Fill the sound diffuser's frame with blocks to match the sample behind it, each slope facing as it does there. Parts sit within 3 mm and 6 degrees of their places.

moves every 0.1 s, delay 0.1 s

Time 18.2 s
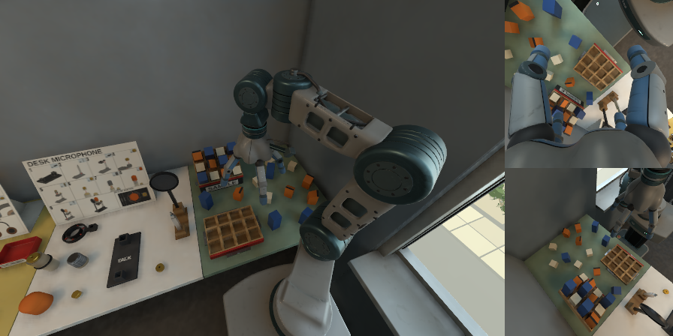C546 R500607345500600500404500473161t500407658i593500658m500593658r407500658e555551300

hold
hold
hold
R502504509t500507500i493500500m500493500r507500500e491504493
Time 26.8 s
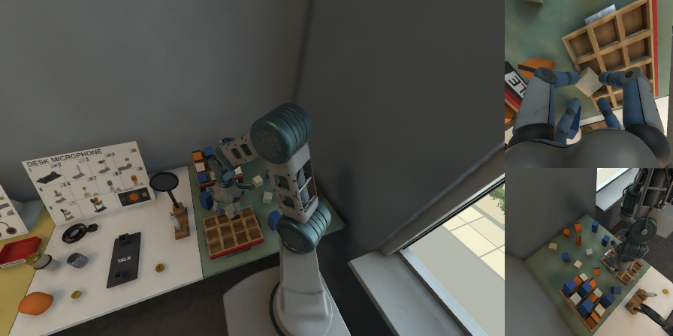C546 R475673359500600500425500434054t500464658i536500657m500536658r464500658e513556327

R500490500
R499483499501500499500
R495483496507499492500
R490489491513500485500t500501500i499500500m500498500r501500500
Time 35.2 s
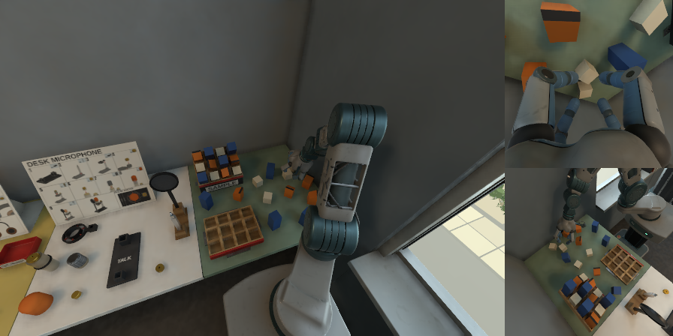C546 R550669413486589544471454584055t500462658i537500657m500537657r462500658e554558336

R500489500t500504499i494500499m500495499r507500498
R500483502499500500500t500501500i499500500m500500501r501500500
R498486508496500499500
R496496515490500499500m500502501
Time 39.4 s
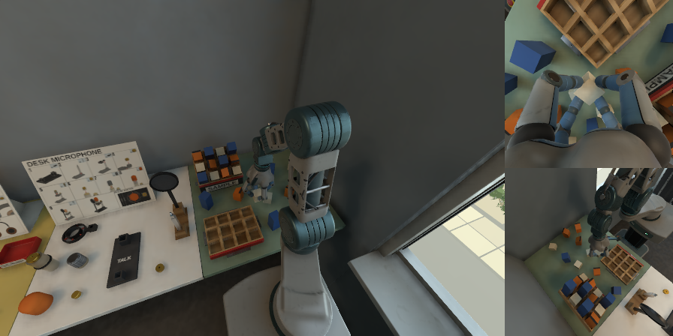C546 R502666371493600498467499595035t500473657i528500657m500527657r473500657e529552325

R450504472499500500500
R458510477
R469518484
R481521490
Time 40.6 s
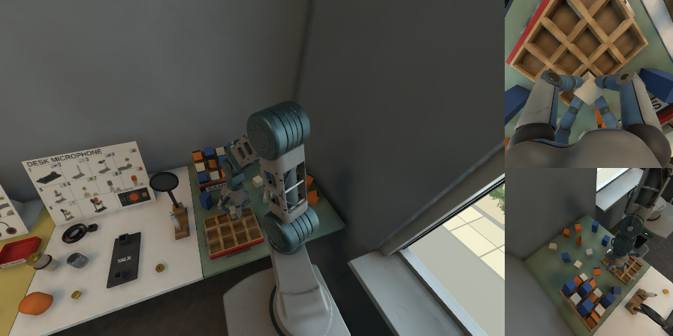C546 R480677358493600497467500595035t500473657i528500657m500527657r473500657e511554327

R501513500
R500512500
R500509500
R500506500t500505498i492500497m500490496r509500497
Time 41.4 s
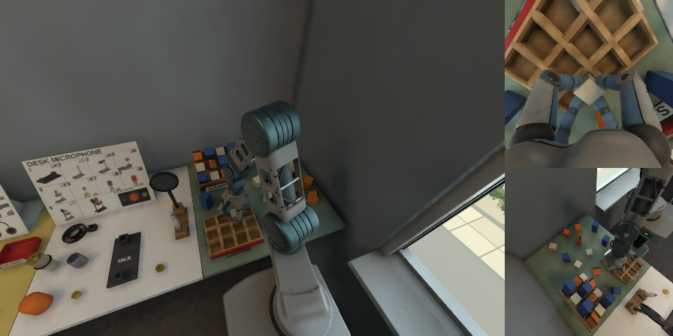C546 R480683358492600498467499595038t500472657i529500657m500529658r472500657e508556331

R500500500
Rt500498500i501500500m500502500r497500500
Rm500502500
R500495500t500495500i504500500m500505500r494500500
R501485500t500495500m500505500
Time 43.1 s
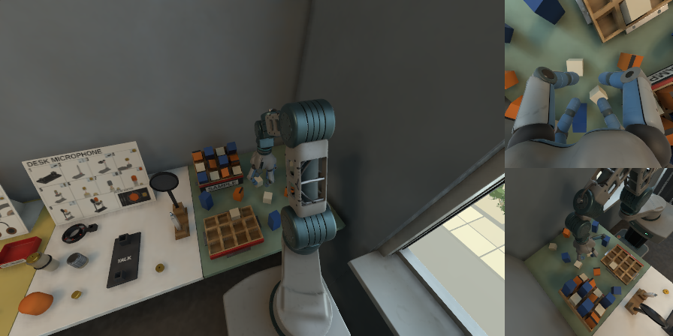C546 R515664395500600492441506580054t500464657i536500657m500536658r464500657e530560343

R543499545500487496500
R543499546500487496500
R543500546500487497500
R543501546500488497500
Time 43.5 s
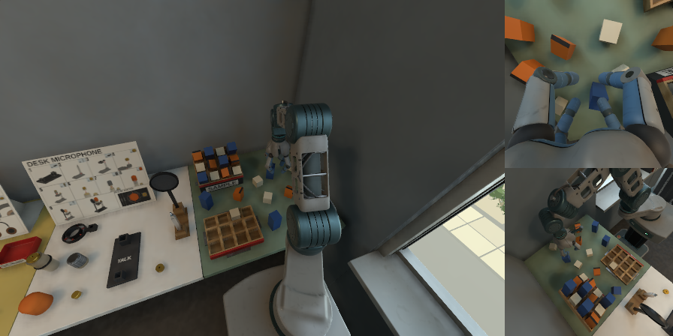C546 R534663414506599491426510567054t500464657i536500657m500536658r464500657e535570356

R542505544501489497500
R539511542501491497500
R532519535501493497500
R522526525501494497500
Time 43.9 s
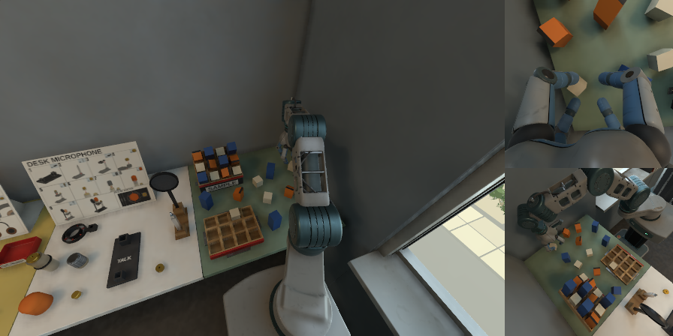C546 R551666432509599491418513555054t500464657i536500657m500536658r464500657e539589369

R513527515
R505523508
R501516504501499499500
hold
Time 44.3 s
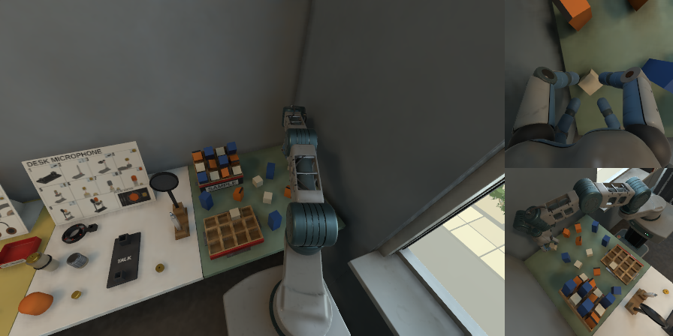C546 R556677437512599492416514552054t500464657i536500657m500536658r464500657e539599373

hold
hold
hold
R500510500
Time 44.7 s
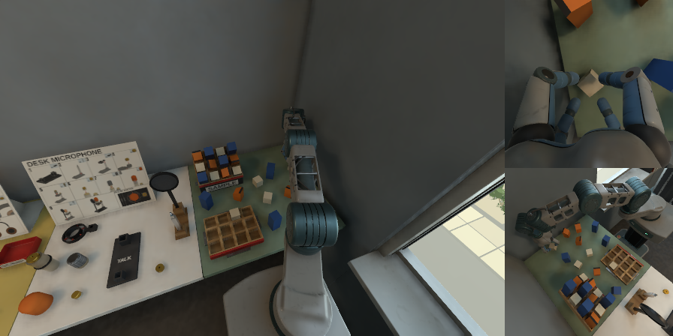C546 R556677437512599493415514551054t500464657i536500657m500536658r464500657e539599373

R500518500t500505500i495500500m500494500r506500500
R500520500500501500500t500511500i489500500m500488500r512500500
R500515500t500511500i489500500
R500508500t500502499i495500499m500495498r505500498
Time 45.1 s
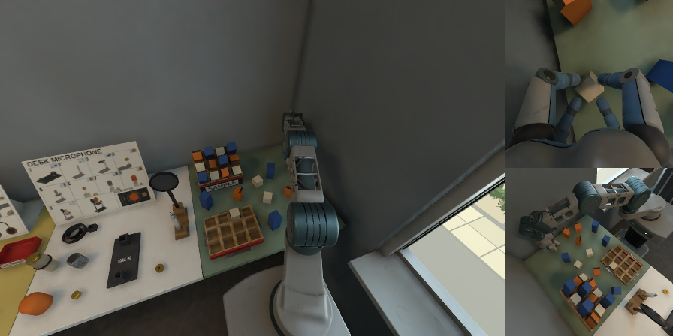C546 R556684437512599492416514552040t500471657i530500657m500530658r470500658e540601374

R501504501t500504498i492500497m500491496r508500496
Rt500507497i488500495m500487495r512500495
Ri489500496m500489496r511500496
R500501500
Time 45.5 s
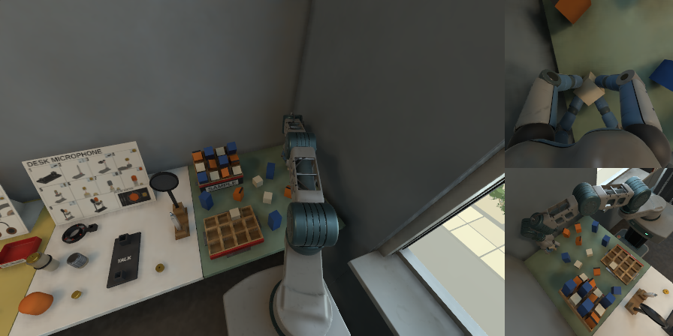C546 R556685438512599493416514552036t500472657i528500657m500527657r473500657e540602374

Ri489500496
hold
R500495500
R500485499
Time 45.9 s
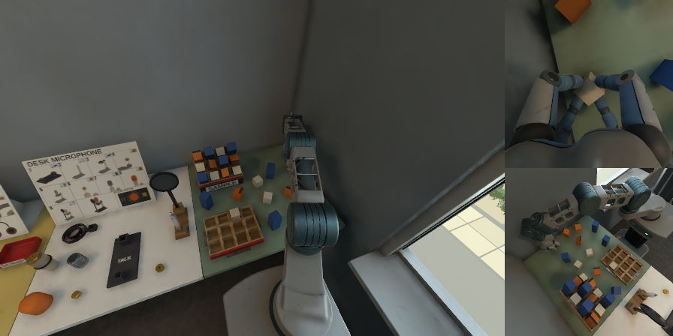C546 R556685438512599493416514552036t500472657i528500657m500527657r473500657e540602374

R497472495
R493463488500498500500
R487463476500496500500e502451476
R480468461500493500500e503443465
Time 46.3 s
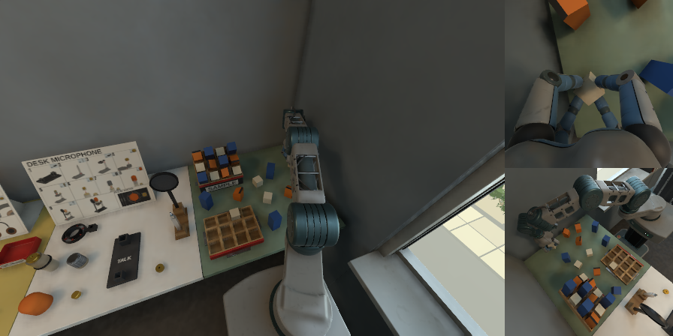C546 R555673434512599493415514550036t500472657i528500657m500527657r473500657e540587368

R474476449500490500500e500444457
R469484443499488500500e496451454
R467490440499487500500e495460454
R467493439499485500500
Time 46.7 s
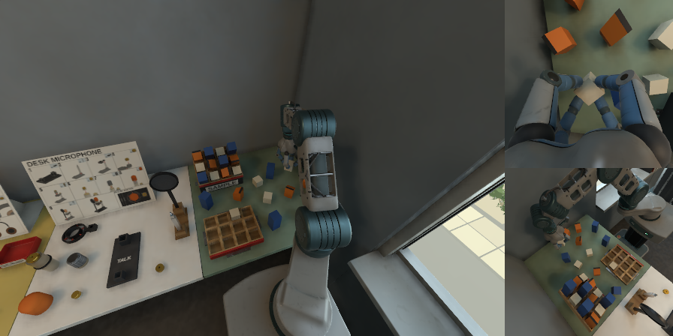C546 R545665416514599496409514539036t500472657i528500657m500527657r473500657e539570354

R468494439498484500500
R467494439498483500500
R467494440498483501500
R467494440499483501500
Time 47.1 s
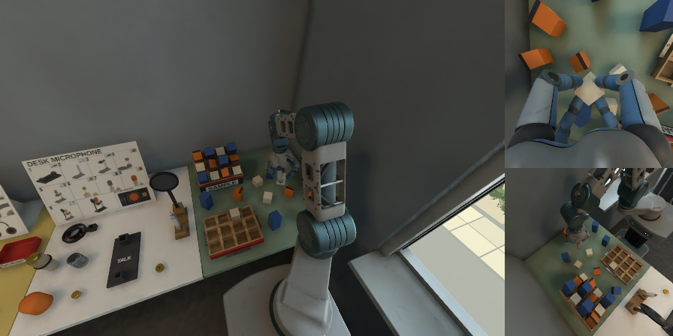C546 R530662388515599499402515515036t500472657i528500657m500527657r473500657e537555329

R467494440499483500500
R467494439498483500500i489499495r509499496
R467496439498484500500e511494469
R467499440499485500500e514497478
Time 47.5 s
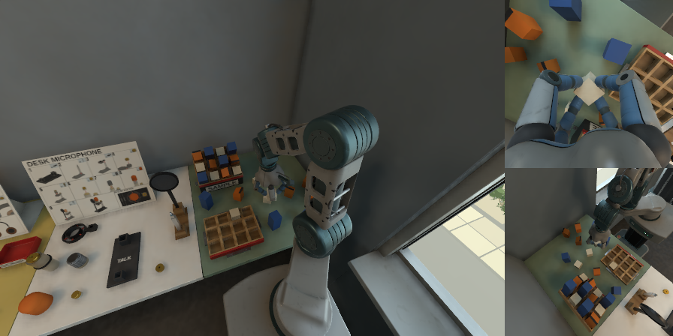C546 R516659362514599503401514491036t500472657i527500657m500527657r473500657e540551313

R471506445499487500500e509500489
R474515452498490500500e498502498
R480525464498492500500i489499496r510499497e485504505
R486534477498494500500i489499496r509499497e476506509
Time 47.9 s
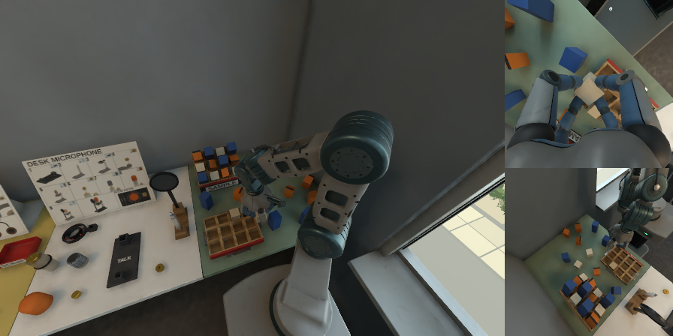C546 R506662343514599505404515475036t500472657i527500657m500527657r473500657e542551310

R493534488499496501500i489499496r509499497e475509508
R496528495t500507497i489499495r510499496e481510506
R499517498i489499495r510499496e489508503
Ri489499495r510499496
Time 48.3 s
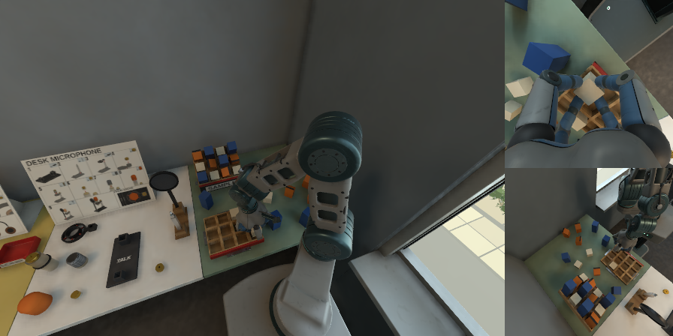C546 R502676336514599505406515469036t500472657i527500657m500527657r473500657e531555313

Ri489499496r510499497
R500500501i489499496r510499497
R501500500i489499496r510499497
R500501500i489499496r510499496
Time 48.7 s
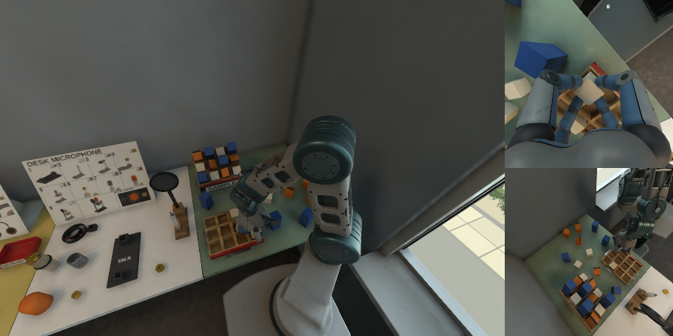C546 R502677336513599505406514469036t500473656i527500657m500527657r473500657e531555313

R500505500500499502500i489499496r510498496
R501509501501499503500i489498496r510498496
R501511501i489498496r510498496
R500511500500500501500i489498496r510498496e496507501
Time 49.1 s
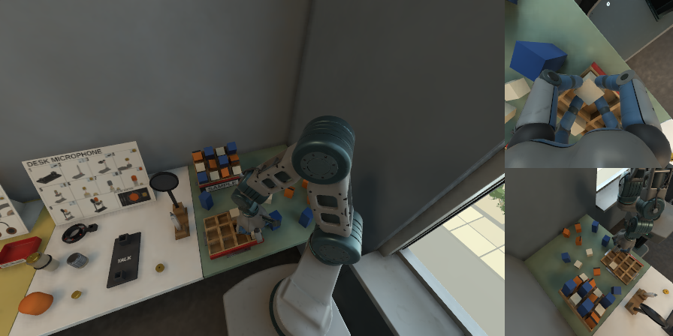C546 R502679336511599505406512468036t500473656i528500657m500527657r473500657e531555314

R500509500i489498496r509498496
R501506499t500505498i491499497m500492497r507499497
Rt500502499i497500499m500497499r502500499
R499502500t500499500i501500500m500501500r499500500
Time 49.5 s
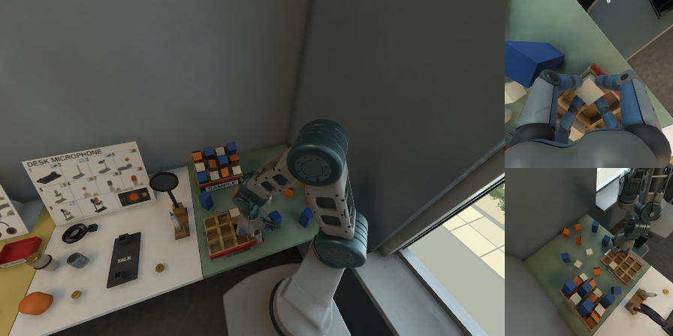C546 R502683336510599505406512468036t500472656i528500657m500527657r473500657e529558314

Rt500497500i503500500m500503500r497500500
hold
R500500500
Rm500502500r497500500
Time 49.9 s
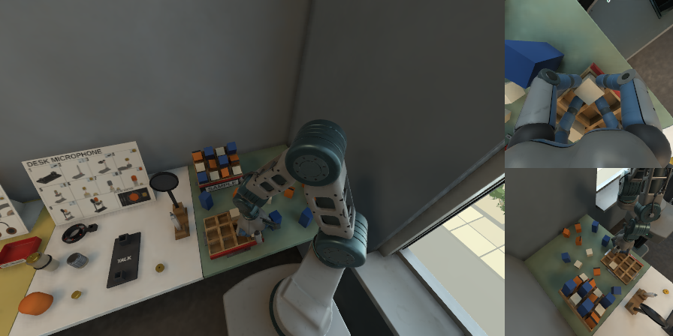C546 R502684336510599505406511468042t500469657i531500657m500530657r470500657e529558314

Ri501500500m500502500
R500495500t500495501i505500500m500506500r494500500
R500485500
R502473501i505500500
R505462503t500498500
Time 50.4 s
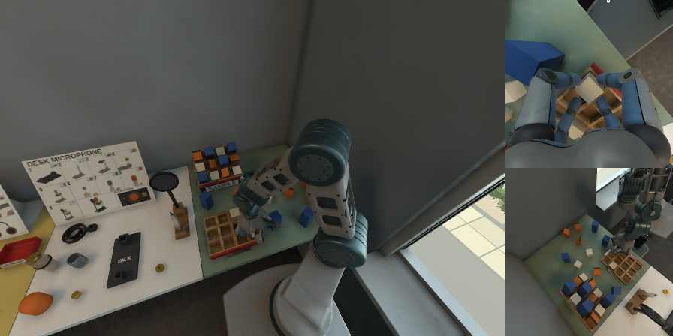C546 R502681336510599505406511468050t500466657i534500657m500535657r465500657e531557313

R512460508500501500500
R522465514500503500500
R534474522499506501500
R545482529499509502500
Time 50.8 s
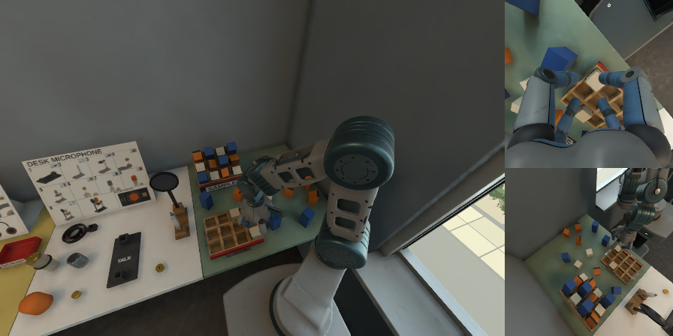C546 R507665339510599506405511470053t500464657i537500657m500536657r464500657e545552307

R552491533499511502500
R554497534499512502500
R554501535499512502500
R555502535500513502500
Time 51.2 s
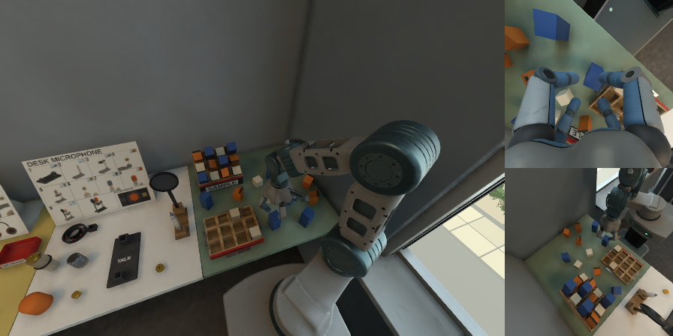C546 R527661352506600502402507484054t500464657i537500657m500536657r464500657e555551304

R555502534500513502500
R554502534500513502500
R553504534500512502500
R551507533501510502500e518513523
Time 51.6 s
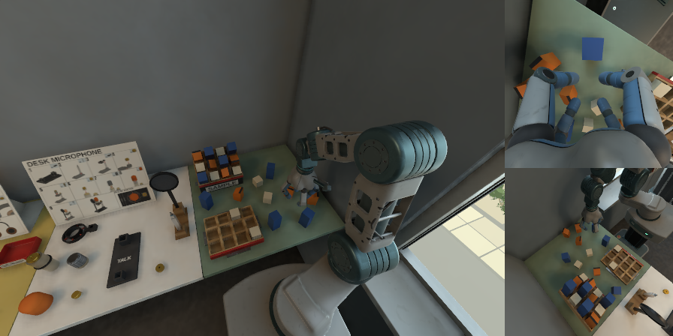C546 R550661367503600500400503503054t500464657i537500657m500536657r464500657e560553310

R545511529501508501500
R537516523501506501500
R524519516501504500500
R512519508501503500500
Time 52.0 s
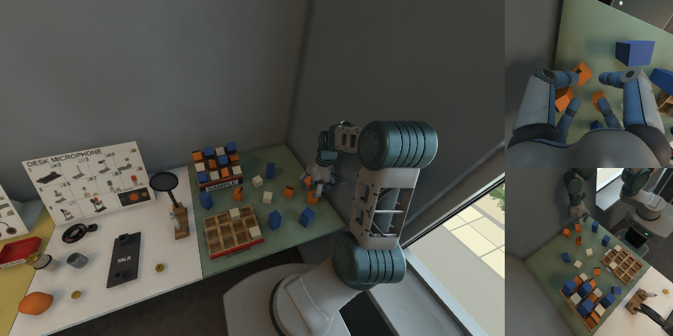C546 R571667380500600499401500516054t500464657i537500657m500536657r464500657e568560323

R503514503
R500507501
hold
hold
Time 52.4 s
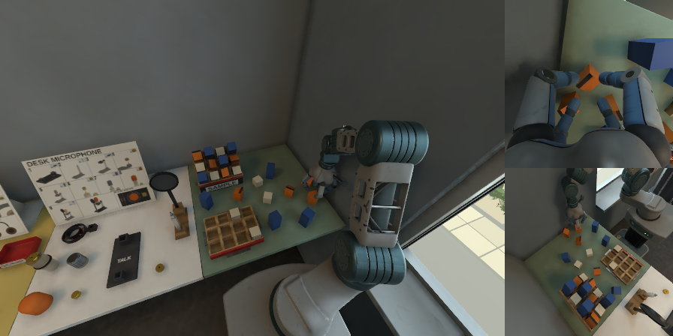C546 R573672381500600500402500517054t500464657i537500657m500536657r464500657e569561325

R499510499
R499519499500500499500t500505500i495500500m500494500r505500500
R499521499t500512500i489500500m500488500r512500500
R499516500t500511500
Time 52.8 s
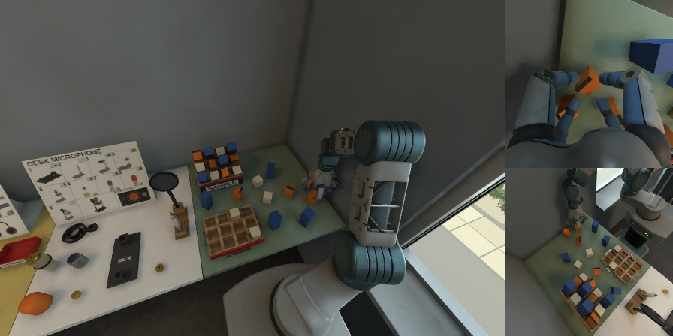C546 R572676381500600500402500517052t500465657i536500657m500536657r464500657e569563327

R500509500t500502499i497500499m500497499r503500499
R500504500t500504498i493500497m500493497r507500497
Rt500505497i489500496m500491496r510500495
Rt500506498m500490496r511500496
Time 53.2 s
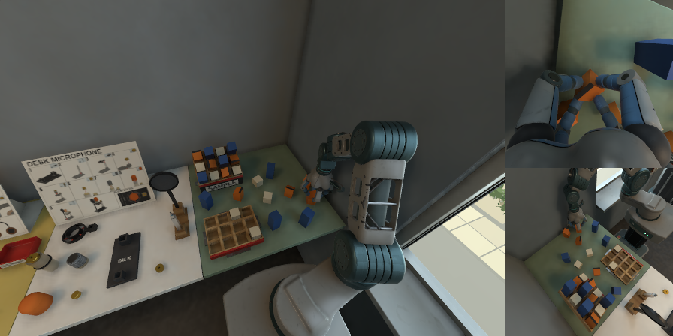C546 R572680381501600500402501517034t500473656i529500657m500526656r472500657e569564330

Rm500493497
Ri489500496m500495498r511500496
Rt500505498
R500495500m500494498
R500484500r512500495
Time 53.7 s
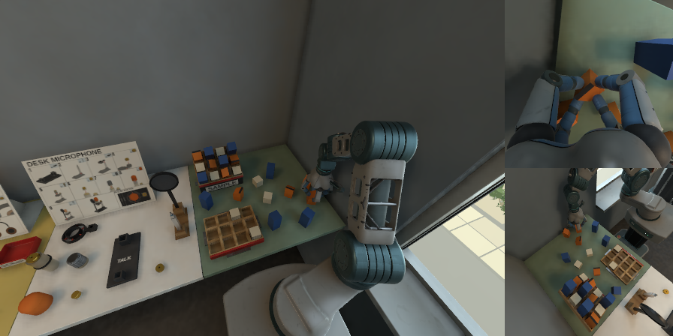C546 R572680381500600500402500517029t500475656i528500657m500523655r473500657e569564330

R498471500i488500495
R495459499500501500500
R487457498500504500500
R476463497500508501500
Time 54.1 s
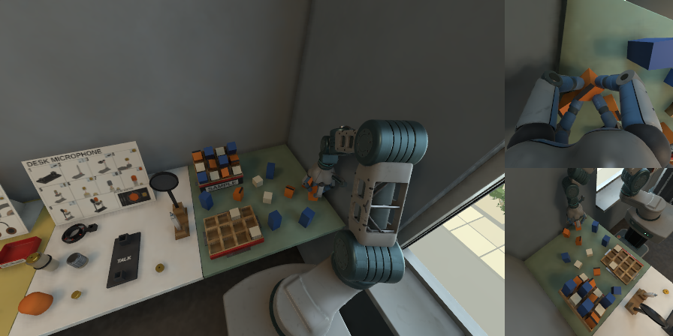C546 R571667381501600501402500519028t500476656i528500657m500522655r473500657e567558321

R463475496500512501500
R450488494500517501500
R441497491500521501500
R437502487500524501500e481497497
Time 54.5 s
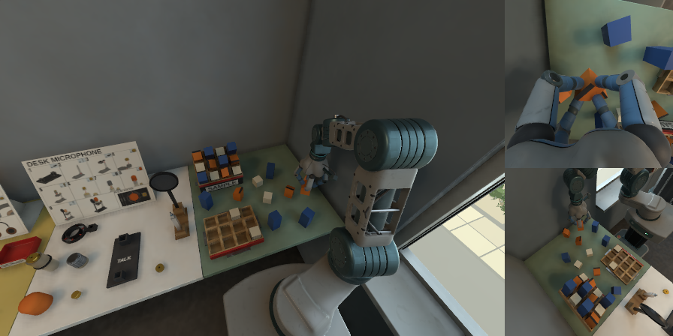C546 R554658378500600501408499538028t500476656i528500657m500522655r473500657e560554316

R437504481500527502500
R438504476500528502500
R439504471500528502500
R442504467501527502500
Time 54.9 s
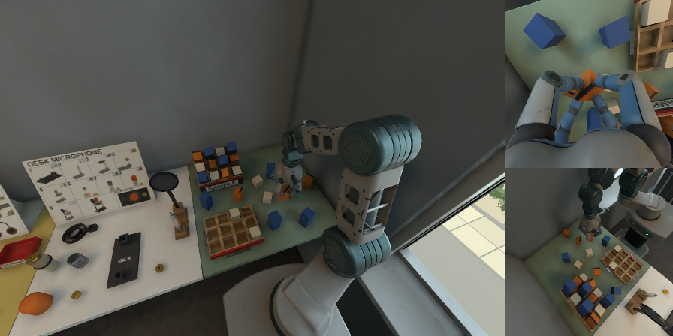C546 R527660370499600502429498570028t500476656i528500657m500522655r473500657e551553314

R447504463501525502500
R451506461501522501500
R458512465500518501500t500504499i488499495m500495498r512499495
R469519474500514501500i488499495r512499495
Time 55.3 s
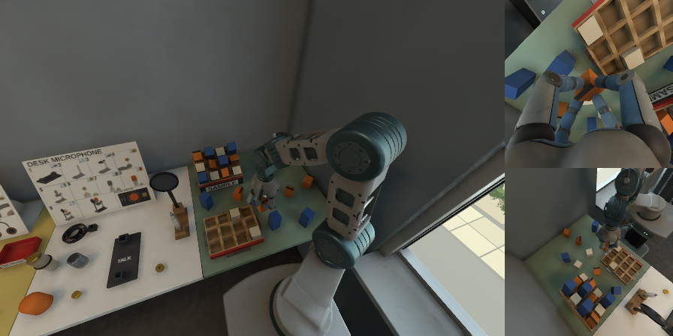C546 R507662356499600505454495589028t500476656i528500657m500522655r473500657e546552312

R481523484500509501500i488499495r512499495
R492522492i488498495r512498495
R498516497i488498495r512498495
Ri488498495r512498495
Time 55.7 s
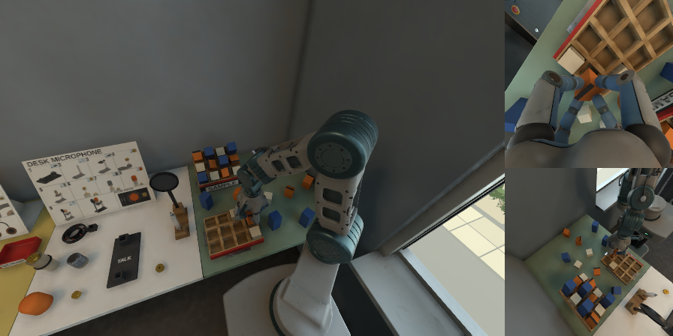C546 R498670349499600505468495594028t500476656i528500657m500522655r473500657e538553315

R500501501i487498494r512498495
Ri487498494m500496498r512498495
Ri487498494r512498495
R500501500i488498495r512498495
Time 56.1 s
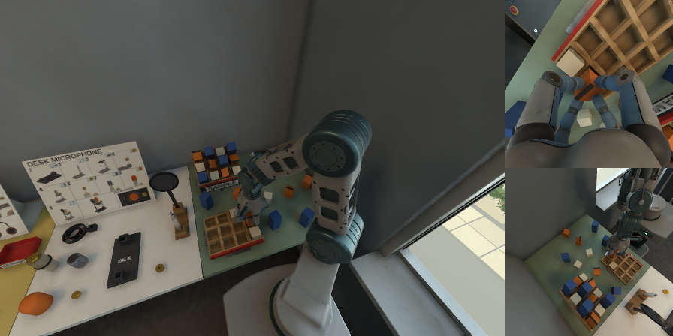C546 R498672349499600505467495594028t500476656i527500657m500522655r473500657e537553316

R500505501500501501500i488498495r512498495
R500509501i488498495m500496499r512498495
R500512501i488498495r512498495
R499512500i488498495r512498495
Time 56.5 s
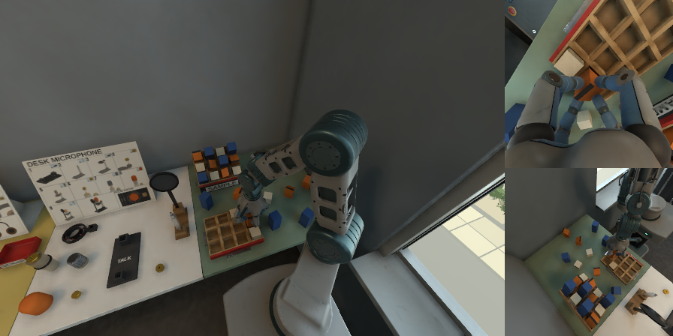C546 R498675349498600505468495595028t500476656i527500657m500523655r473500657e536554317

R499509500i488498495r512498495e495505504
R500505500t500503499i491498497m500497499r509498497e499503501
R501503500t500501500i497499499m500499500r503499499e499501501
Rt500499500i501500500m500501500r499500500e499500501
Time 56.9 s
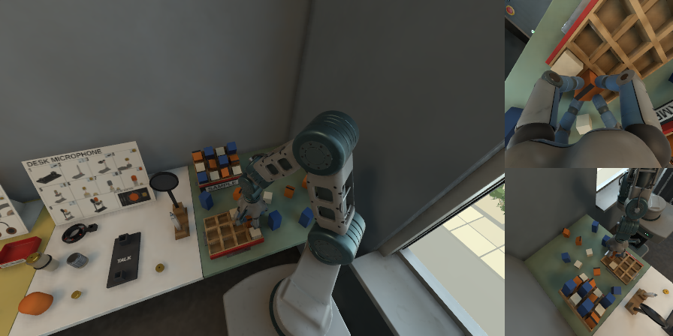C546 R498678349498600505468494595028t500476656i528500657m500522656r473500657e533555319

Rt500497500i503500500m500503500r497500500
Rt500496500i503500500m500504500r496500500
R500500500
Rt500497500m500505500r499500500
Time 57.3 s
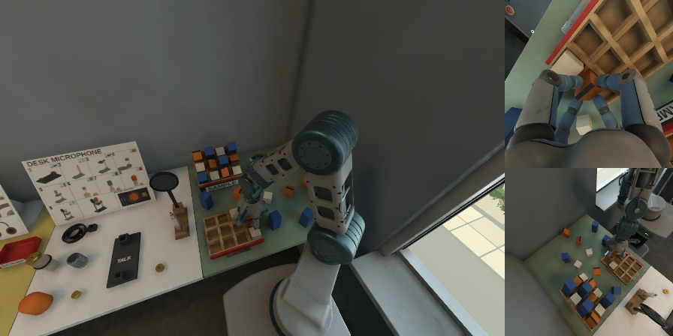C546 R498679349498600505468494595035t500472656i531500657m500526656r469500657e533555319

Rt500497501m500505501r499500500
R500494500t500493501i505500500m500509501r495500500
R500484500
R503476505499502500500m500506501
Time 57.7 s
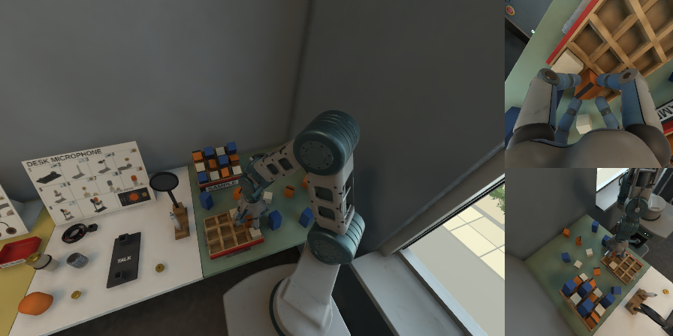C546 R498676349498600505468494595049t500466657i534500657m500533657r466500657e535554317

R509474514499504500500t500498500
R516479527499509499500
R524488541498516499500
R529499550498523499500
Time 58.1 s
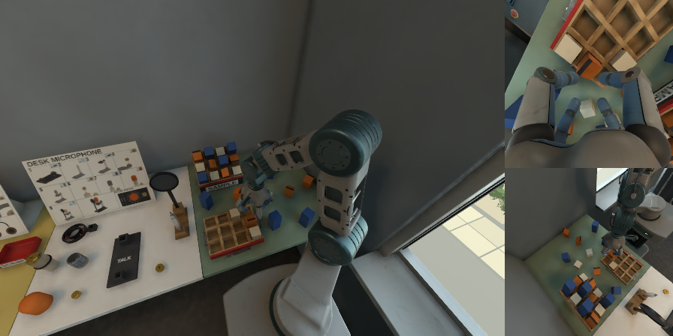C546 R503667357498600504478496597053t500464657i536500657m500536657r464500657e540553316

R531508553497526499500
R529515548498524499500
R523521539499519500500
R516523526500513500500
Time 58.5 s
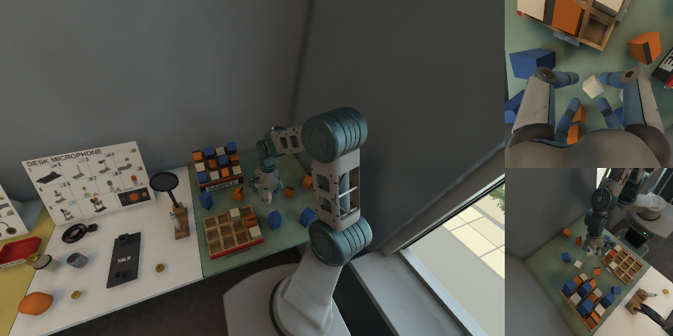C546 R515671377500600500512500599054t500464657i536500657m500536657r464500657e540557328

R508521513500507500500e499512517
R502515504e500509508
R500507500
hold
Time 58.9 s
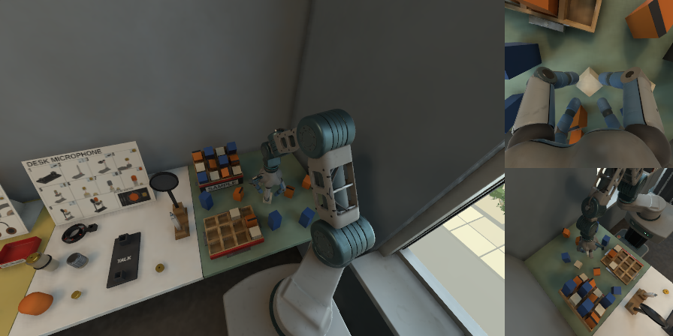C546 R518679383500600499521501598054t500464657i536500657m500536657r464500657e540563337

hold
hold
R500507500
R499514500501499500500t500506500i495500500m500494500r505500500
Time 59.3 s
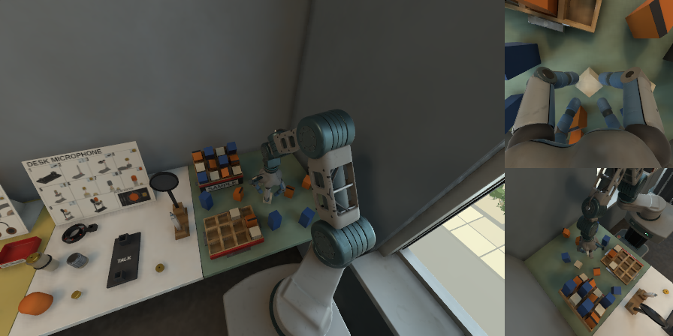C546 R518679383500600500521500598054t500464657i536500657m500536657r464500657e540563337

R499515500t500512500i489500500m500488500r511500500
R500510500t500508500i492500500m500492500r508500500
R500506500t500503499i495500499m500495499r505500499
Rt500505497i492500496m500491496r509500496
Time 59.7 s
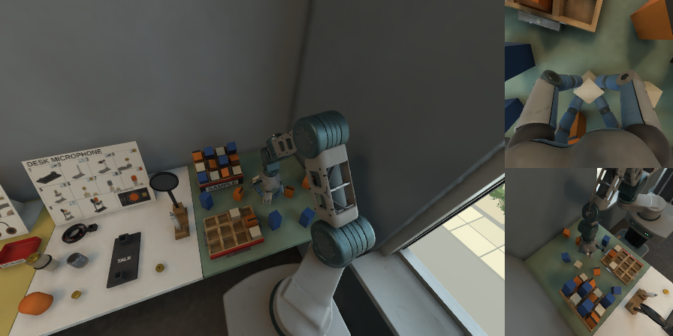C546 R518685383500600500520500598038t500472658i528500657m500528658r471500657e538565339

R500502500t500506497i491500496m500490495r509500496
Rt500504499i494500498m500493497r507500498
Rt500505499i493500498m500492497r507500498
Rt500505498i492500497m500491497r509500497
Rt500506497i490500496m500489496r510500496
R500495500
R500484500t500504499i494500498m500493498r506500498
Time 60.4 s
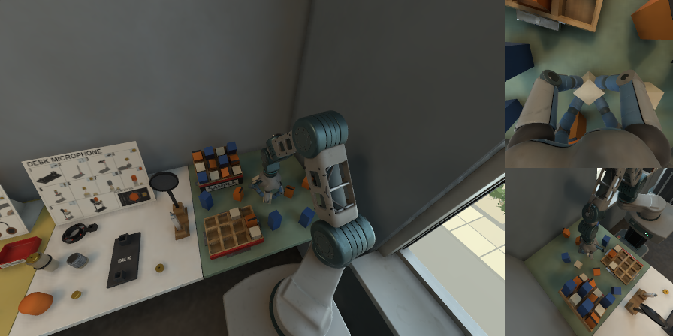C546 R518685383500600500520500598036t500473656i527500656m500527657r473500657e538565340

R498471498i493500498m500492497r507500497
R496461494t500505498i492500497m500491496r509500496
R489459486500497500500t500506498i490500496m500489496r510500496
R482463476500494500500
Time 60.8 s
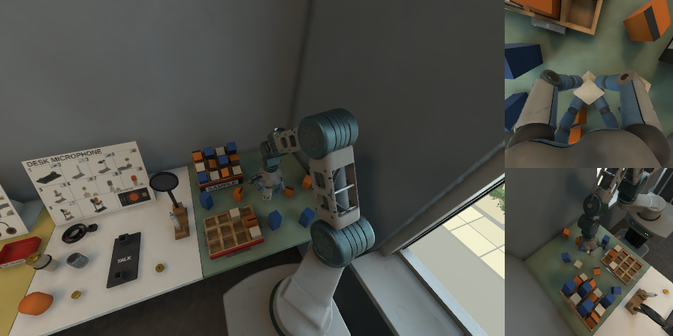C546 R517672381500600501520499598036t500473656i527500657m500527657r473500656e541558330

R473472465500491499500
R465483455499489499500
R460492449499486500500
R459497448499484500500
